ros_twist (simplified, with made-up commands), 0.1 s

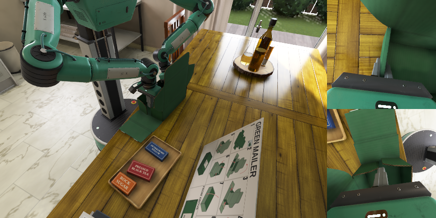R 475 -137 73, 1 0 -100, -100 -6 -1, 0. L 462 85 31, 47 4 -88, 8 -100 0, 8. Base. Camera 932 -604 688, -44 56 -70, 78 63 1

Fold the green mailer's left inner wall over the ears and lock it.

right_twist: {linear: {x: 0.006, y: 0.000, z: -0.001}, angular: {x: 0.00, y: 0.00, z: 0.00}}
right_gripper: {position: 0.000}
left_twist: {linear: {x: 0.005, y: -0.003, z: -0.008}, angular: {x: -0.03, y: -0.01, z: 0.00}}
left_gripper: {position: 0.023}
cmd_vel: {linear: {x: 0.000, y: 0.000}, angular: {z: 0.00}}
